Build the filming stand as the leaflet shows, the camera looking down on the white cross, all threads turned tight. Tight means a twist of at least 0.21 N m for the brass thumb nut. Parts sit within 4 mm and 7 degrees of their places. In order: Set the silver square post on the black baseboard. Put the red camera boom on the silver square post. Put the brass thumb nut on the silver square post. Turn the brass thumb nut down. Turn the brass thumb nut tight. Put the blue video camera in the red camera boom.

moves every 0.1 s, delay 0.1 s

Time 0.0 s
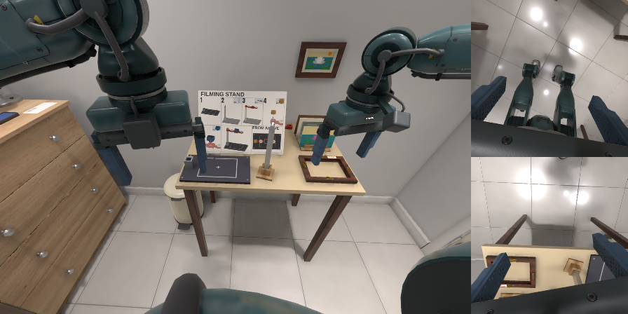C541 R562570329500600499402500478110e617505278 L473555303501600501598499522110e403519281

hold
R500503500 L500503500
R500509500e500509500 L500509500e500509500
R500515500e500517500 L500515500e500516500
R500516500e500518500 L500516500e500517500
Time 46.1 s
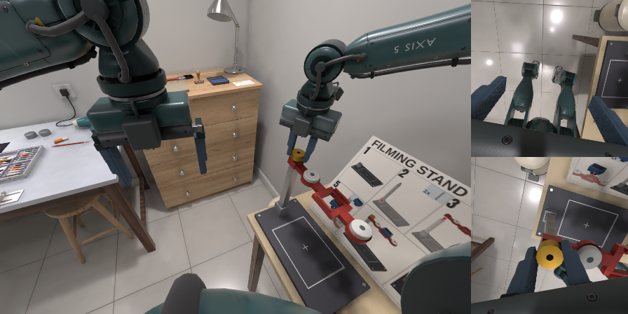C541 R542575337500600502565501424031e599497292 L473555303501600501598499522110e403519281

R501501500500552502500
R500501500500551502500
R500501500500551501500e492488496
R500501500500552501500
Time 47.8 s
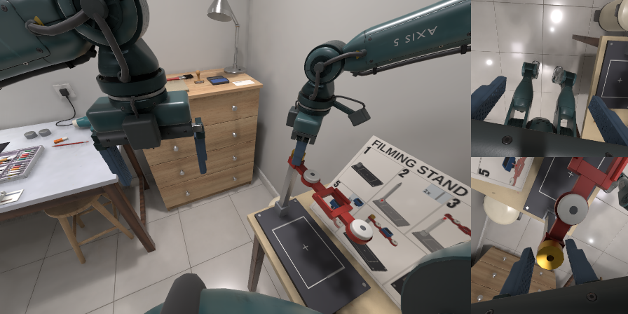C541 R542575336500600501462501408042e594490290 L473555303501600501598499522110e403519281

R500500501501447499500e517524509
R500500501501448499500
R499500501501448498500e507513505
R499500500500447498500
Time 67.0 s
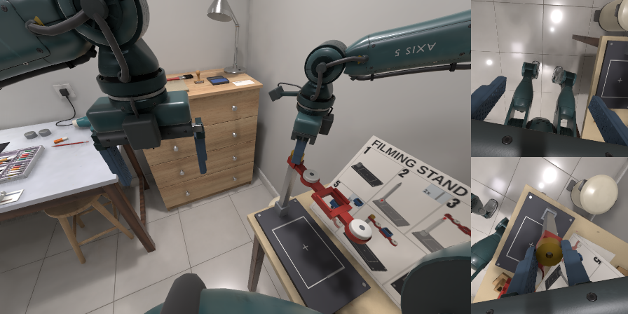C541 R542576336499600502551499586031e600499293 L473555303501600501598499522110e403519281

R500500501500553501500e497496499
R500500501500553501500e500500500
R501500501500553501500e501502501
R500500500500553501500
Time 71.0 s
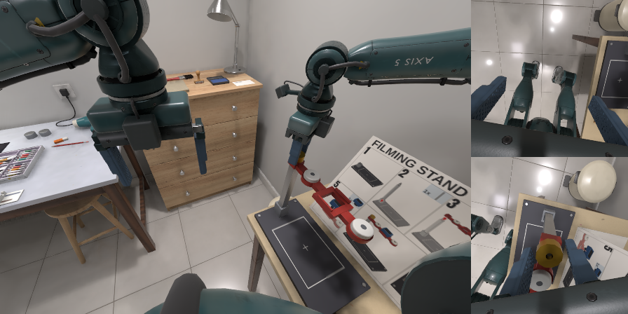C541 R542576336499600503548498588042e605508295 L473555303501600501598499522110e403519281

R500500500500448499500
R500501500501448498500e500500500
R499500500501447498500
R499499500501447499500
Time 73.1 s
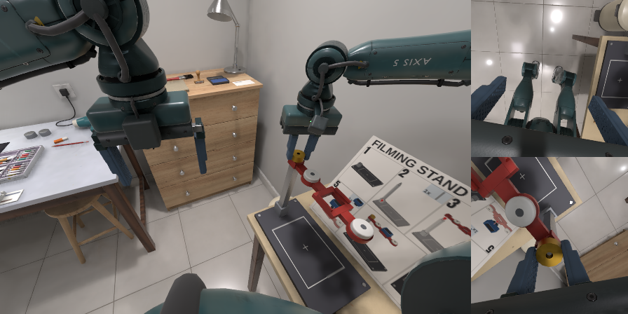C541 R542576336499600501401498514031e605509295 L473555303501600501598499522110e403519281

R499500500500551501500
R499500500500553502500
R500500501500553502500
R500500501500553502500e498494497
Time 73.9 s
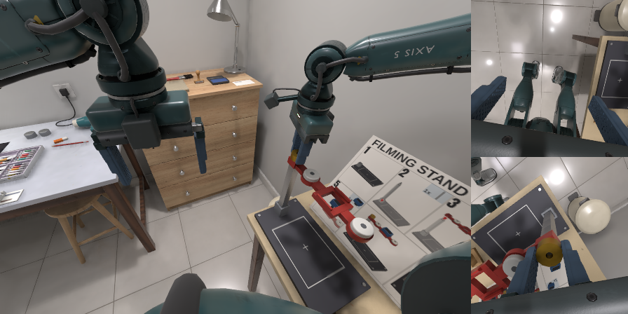C541 R542576336499600501517499599031e601500293 L473555303501600501598499522110e403519281

R500500501501553502500
R500500501501553502500
R500500501501553501500e498496498
R500500501501553501500e500500500
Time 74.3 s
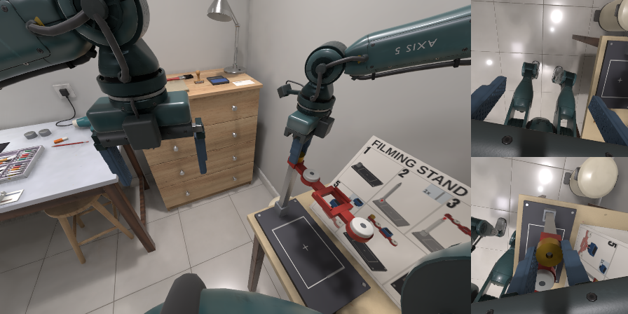C541 R542576336499600502583500556031e599497292 L473555303501600501598499522110e403519281

R500500501500554501500e501501501
R500500501500554501500e499499500
R500500500500553501500e500501500
R500500500500553501500e499499499
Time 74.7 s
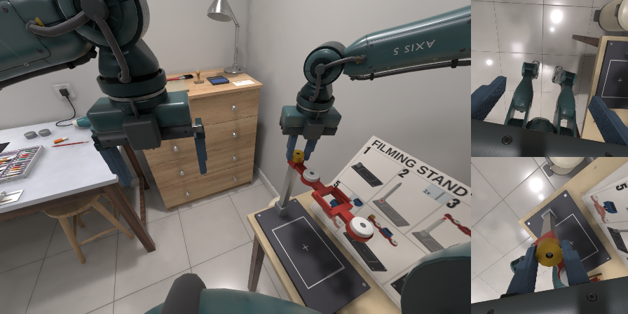C541 R542576336500600502598501478031e599497292 L473555303501600501598499522110e403519281

R500500501500553501500e501501500
R500500501500552501500e500499500
R500500500500548501500e500498499
R500500500501543501500e502501500
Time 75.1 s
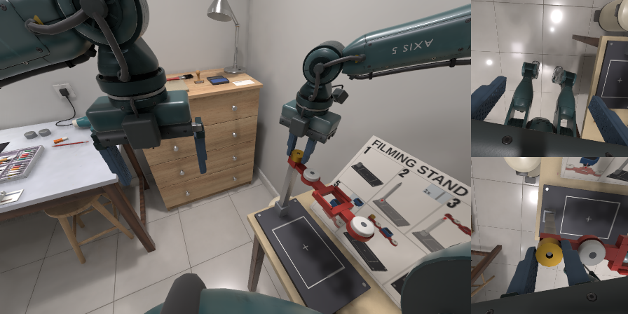C541 R542576336500600501554501416031e598497292 L473555303501600501598499522110e403519281

R500500500501535501500
R500500501501529501500
R500500501501527501500
R500500500500526501500
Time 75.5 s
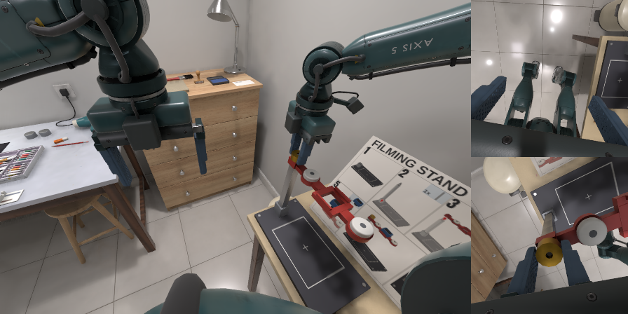C541 R542576336500600501515501401031e598496292 L473555303501600501598499522110e403519281

R500500500500517501500e500498498
hold
R501500499500503500500
hold
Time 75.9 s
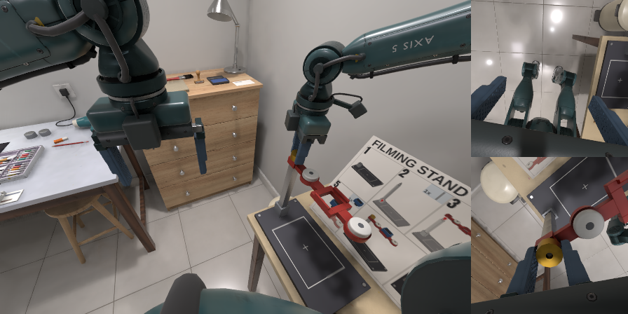C541 R542576337499600501497501400032e597495292 L473555303501600501598499522110e403519281

R501500499500502500514
hold
R500500500
hold
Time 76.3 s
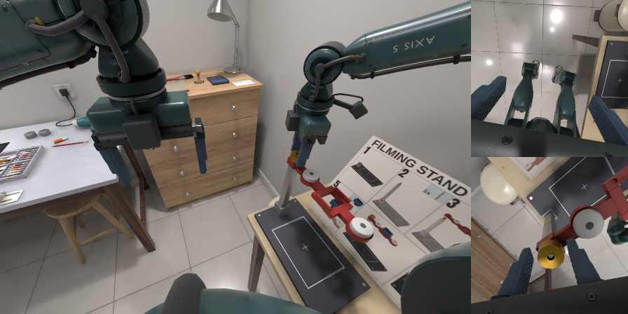C541 R542576336499600501496501400046e597495292 L473555303501600501598499522110e403519281

R500498500
R500490500
R502482501501499500500
R511485503501497500500
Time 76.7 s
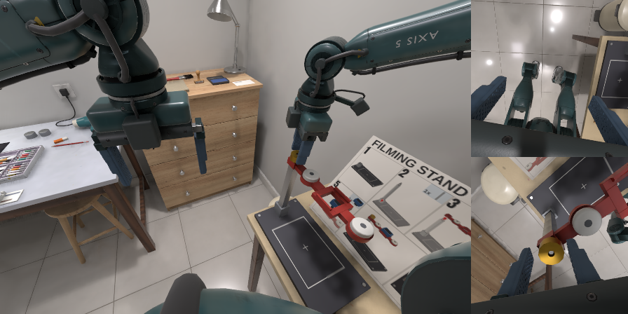C541 R542572337499600502496502400046e598493290 L473555303501600501598499522110e403519281

R523491506501494500503
R535494510501489501500e526515488
R543494512501485501500e531521486
R549493512502482500500e531523484
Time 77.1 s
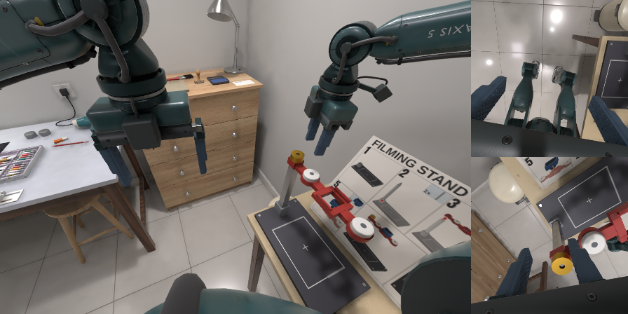C541 R556568340498600503512503401049e608499285 L473555303501600501598499522110e403519281

R551492511503479500503
R549493509503477499500
R546494507502476499500
R542495505502475499500
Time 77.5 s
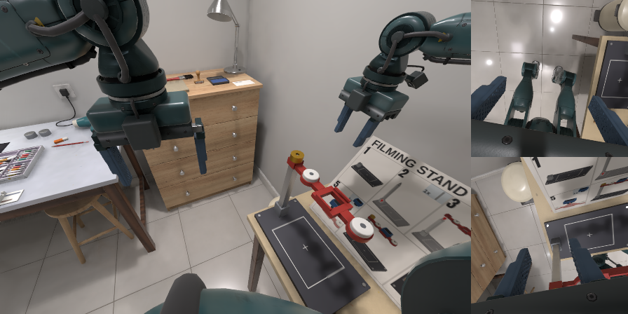C541 R578565344496600506544507411052e619509277 L473555303501600501598499522110e403519281

R538496504502475498503
R535496502502476498500
R533496501502476498500
R531497500502475498500
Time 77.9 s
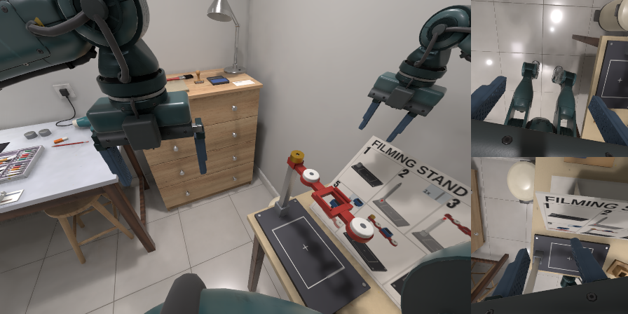C541 R594564345495600507574508433055e625517272 L473555303501600501598499522110e403519281

R529498499502475498500e508519494
R527499499502476498500
R527500499502476498503
R525500498502475498500
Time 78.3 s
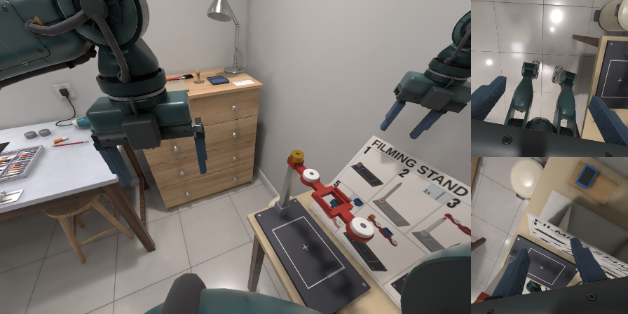C541 R606563344494600508594508466058e628525269 L473555303501600501598499522110e403519281

R524502498502475498500
R523503499502476498500
R522504498502476497500
R522506498502475497500
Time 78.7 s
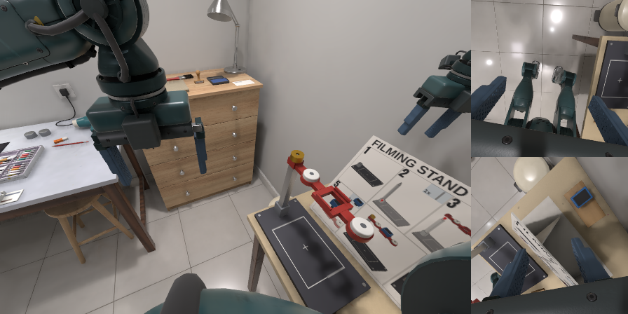C541 R616564344494599508600507498058e629529268 L473555303501600501598499522110e403519281

R521508499502475498500
R520510500502476498500
R519512500502476497500
R517515500502475497500
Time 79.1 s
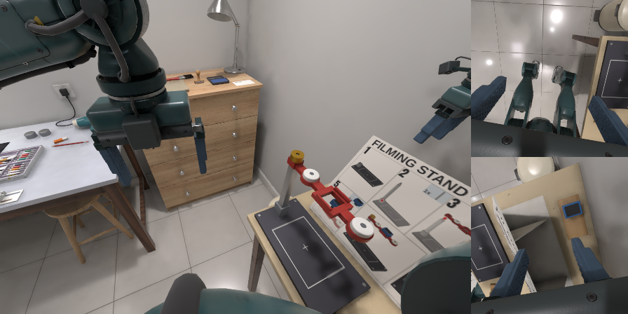C541 R626568343493599509592502539058e630535266 L473555303501600501598499522110e403519281

R516518502502475498500
R515523503502476498500
R514529504502476497500
R512534506502476497500
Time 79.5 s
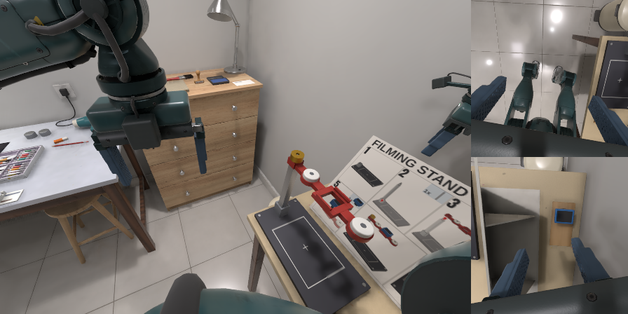C541 R632579344493599509571498570058e631539266 L473555303501600501598499522110e403519281

R509537508502475497500
R506540509502475498500
R504541509502476498500
R502540509502476497500e494485515
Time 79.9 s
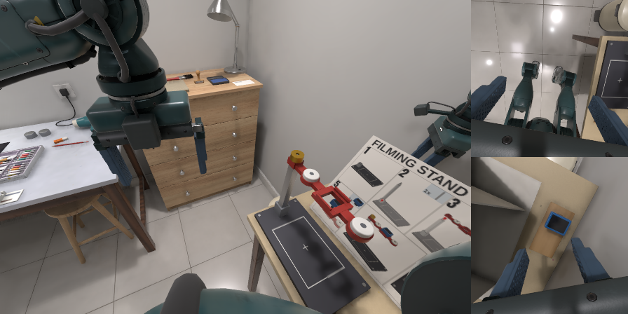C541 R635594347493599509544495590058e630536267 L473555303501600501598499522110e403519281

R500537509502476497500e492488518
R499531509502476498500e492494518
R499526507502475498500
R499521505502475498500
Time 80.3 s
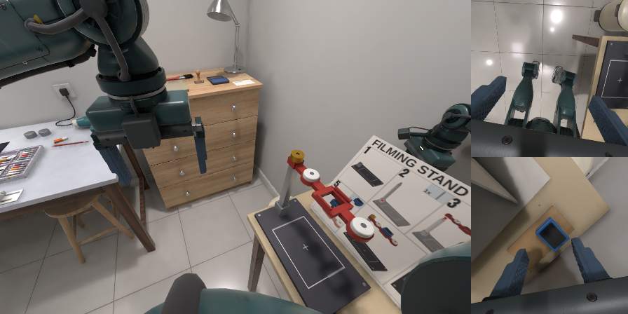C541 R636609350493599509508492599058e627531274 L473555303501600501598499522110e403519281

R499516504502476498500
R499511502502479498500
R499506501502482498500
R499503500501486499500
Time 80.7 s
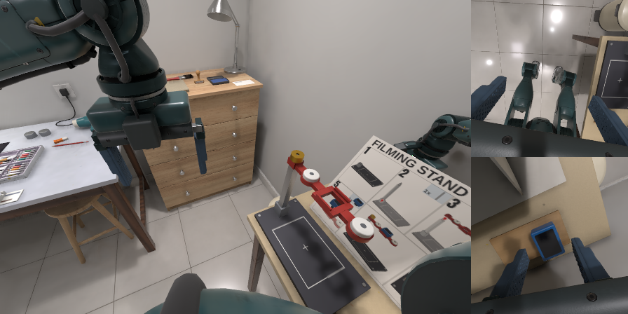C541 R635616352493599509471489595058e625532279 L473555303501600501598499522110e403519281

R500502500501491499500
R500501500501496499500
R500500500500499500500
hold
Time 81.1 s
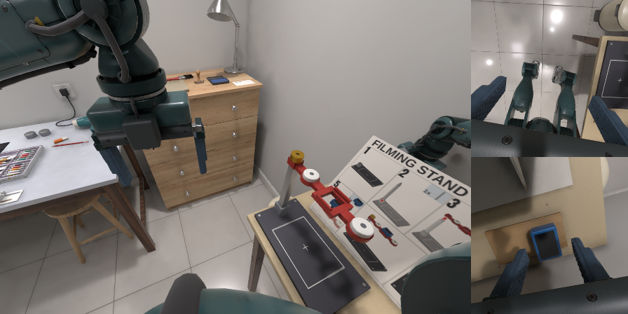C541 R635617352493599509463489592058e625532279 L473555303501600501598499522110e403519281

hold
R504510501498500499500
R508519502497499498500e487498523
R506523502497499498500e486500522
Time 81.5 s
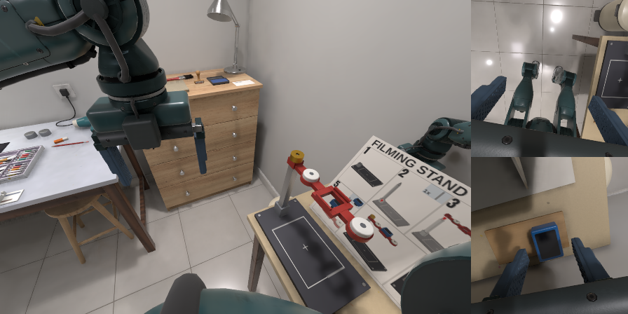C541 R637620352494600507462491592058e624532281 L473555303501600501598499522110e403519282

R502522501e488502518
R500519499e487498518
R499514499e481490522
R500507500e481489520
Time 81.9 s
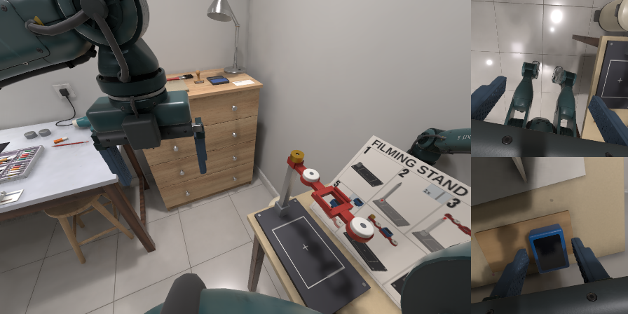C541 R638629352495600505461493592058e615530293 L473555303501600501598499522110e403519281

R501501501e490494509
R501500500
R501501499500501500460
R500500500500501500460
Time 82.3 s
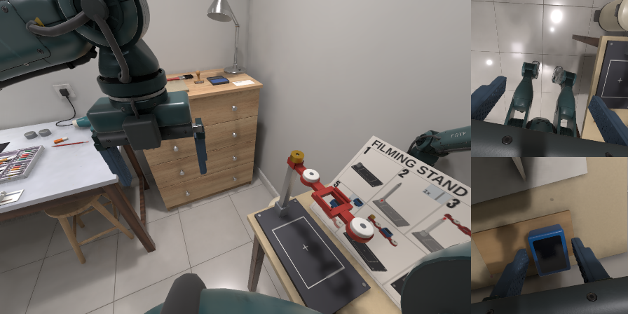C541 R638630352496600505462493592057e613529296 L473555303501600501598499522110e403519281

R499500500500500500460
R499500500500500500460
R500500500500500500490
R500500500500500500490
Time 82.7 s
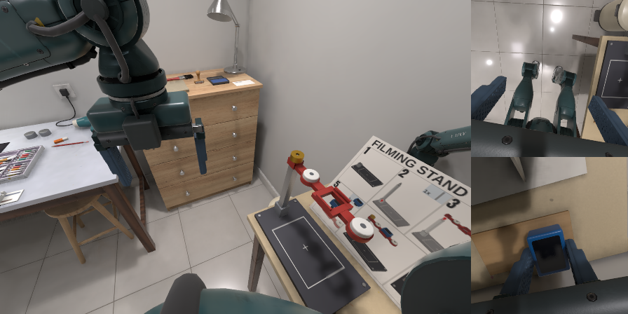C541 R638630352496600506462493592042e613529296 L473555303501600501598499522110e403519281

R500500500500500500490
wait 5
R498491499
R496483497
R497486498500503500500
R499494499499506501500
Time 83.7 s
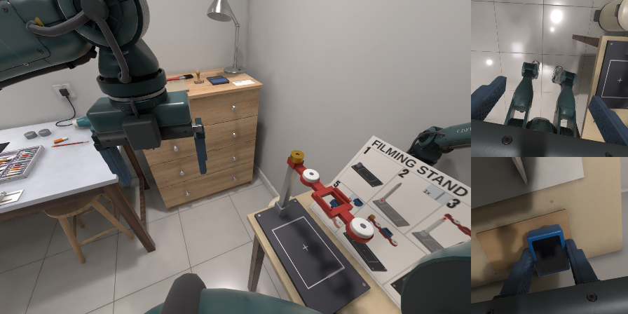C541 R637625351496600506463493592042e613525294 L473555303501600501598499522110e403519281

R500498500499509501500
R500497500499513501500
R499493500500516501500
R500491500499517501500
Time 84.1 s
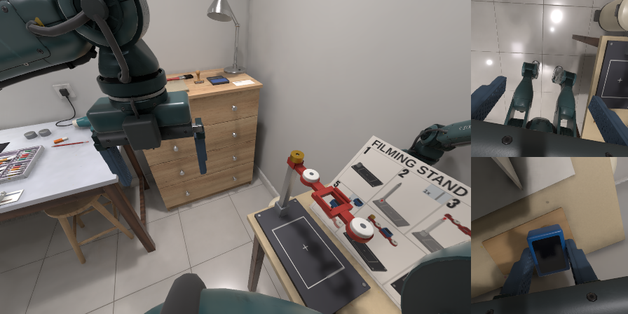C541 R637623351495600506482494598042e613523294 L473555303501600501598499522110e403519281

R500488500499517501500
R500485500499518501500
R499479499499518501500
R499474498499518501500e493479498
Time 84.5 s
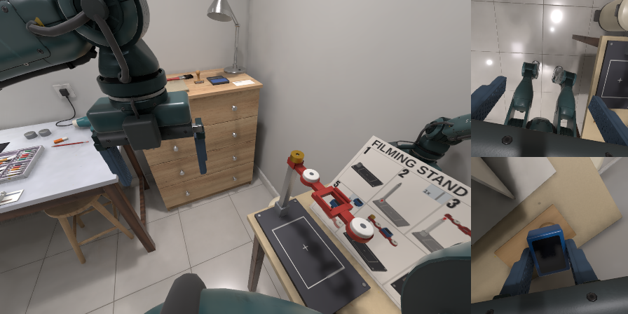C541 R637618351495600506506495600042e612519294 L473555303501600501598499522110e403519281

R498466498499518501500e491474496
R497457497499517501500e491470492
R495451496499515501500e489467489
R493448495499512501500e488467487
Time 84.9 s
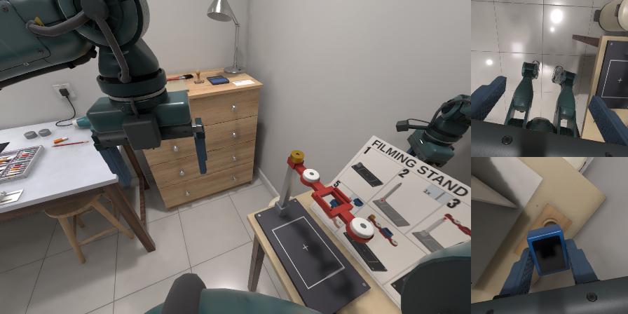C541 R636601350496600506533496594042e609508291 L473555303501600501598499522110e403519281

R490446495499509501500
R488447494499508500500e492472480
R483449493499507500500e498476474
R477452492499506501500e501480472
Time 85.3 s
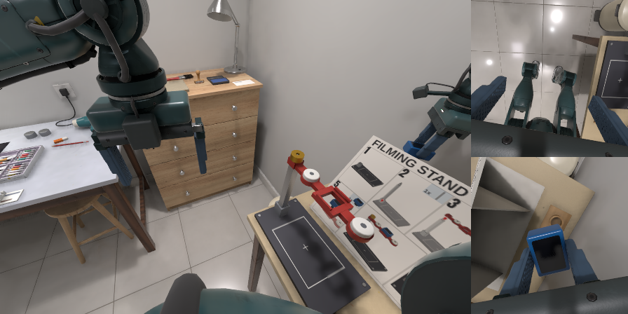C541 R630575348496600506547497588042e604491280 L473555303501600501598499522110e403519281

R470458490499506501500e500481472
R463465488499507500500e500484472
R457474485499509500500e500487473
R452482484499510501500e501491476
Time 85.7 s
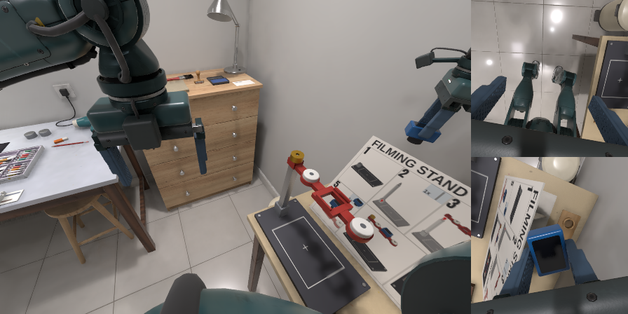C541 R614559343496600505557498582042e604484268 L473555303501600501598499522110e403519281

R450490482499510501500e503495479
R450497481499510500500e505498483
R450501479498511500500e507501487
R451504477498511501500e507504491
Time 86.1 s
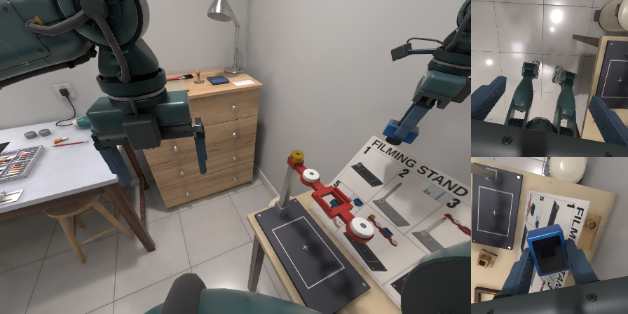C541 R594557336497600505567498574042e605482261 L473555303501600501598499522110e403519281

R453506474499512501500e508505492
R454506472498513500500e508506496
R456506469498514500500e507506499
R458507468498514500500e507507502
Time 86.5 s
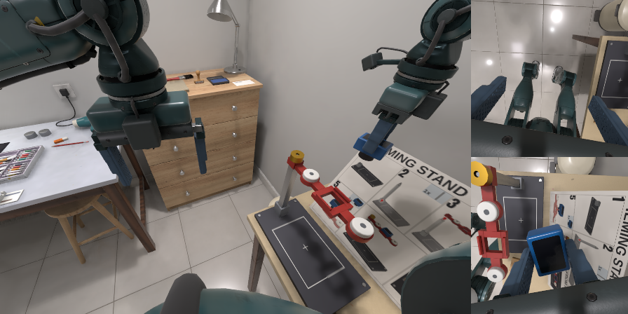C541 R573559324498600503580500560042e607484258 L473555303501600501598499522110e403519281

R462508468498514500500e507508506
R467508469498513500500e504508509
R474508475498510500500e500502507
R482508482498507500500e498500507
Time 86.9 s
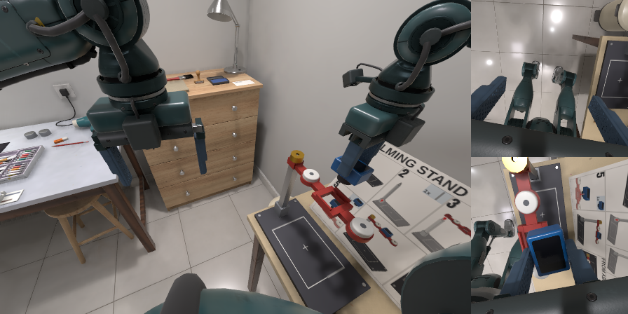C541 R556563309500600501591499542042e609486260 L473555303501600501598499522110e403519281

R491505491499504500500e499501504
R498502497
hold
hold
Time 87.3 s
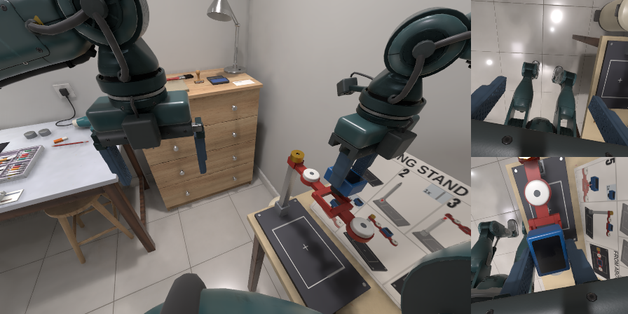C541 R553564307500600500592500539042e609486261 L473555303501600501598499522110e403519281

R498507500502502498500e500501505
R497515499504502497500e500503510
R498516499503501498500e500502509
R500512500e499501506
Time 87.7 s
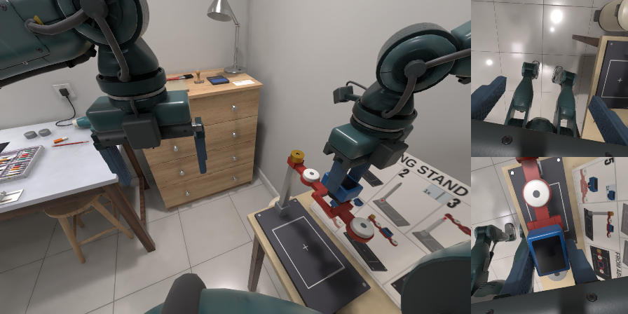C541 R553569306503600504593496537042e609487264 L473555303501600501598499522110e403519281

R500510500e498500505
R500509500e498500504
R500507500e498500504
R500506500e499501504
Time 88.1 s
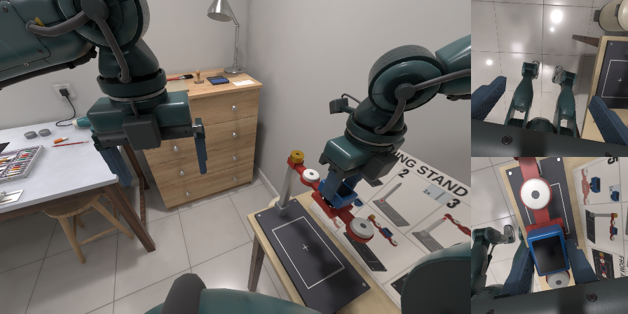C541 R553573306503600504593495537042e608487266 L473555303501600501598499522110e403519281

R500506500e499501504
R500506500e499501503
Re498500501
hold
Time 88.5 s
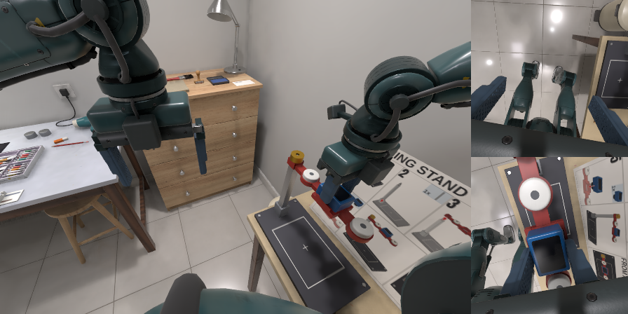C541 R553575307503600504593495537042e608487267 L473555303501600501598499522110e403519281

hold
R500501500500500500516
hold
hold
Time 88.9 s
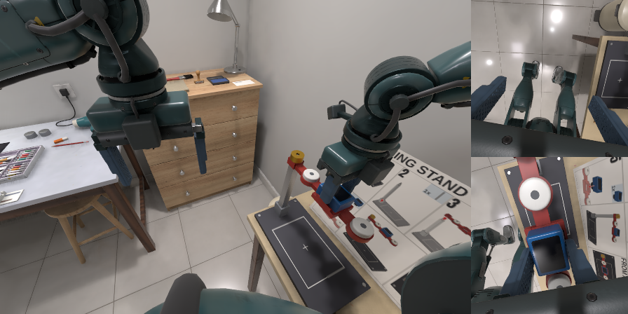C541 R553575307503600504593495537047e608487267 L473555303501600501598499522110e403519281

hold
R500498500
R500489500
R499478500
